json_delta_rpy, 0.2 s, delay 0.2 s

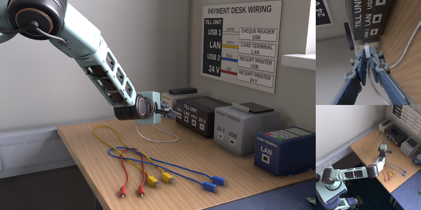R 720 121 83, 68 69 -26, -9 -28 -96, 9. Camera 245 -866 372, 40 88 -24, 91 -42 0

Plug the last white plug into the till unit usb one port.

{"arm": {"position": {"x": 15.5, "y": 1.4, "z": -11.6}, "rotation": {"roll": 5.7, "pitch": 1.2, "yaw": -5.1}, "grip": 0.00}}
